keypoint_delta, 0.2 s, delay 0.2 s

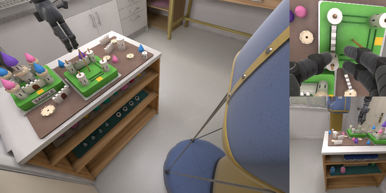R -374 312 562, 8 100 -2, 73 -7 -68, 19, tips 0 -22 176, 15 20 178, -15 20 178. Camera 1305, -5 79 61, 100 6 0

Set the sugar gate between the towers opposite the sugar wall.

R462494407506498529520499531t500500500i500500500m500500500
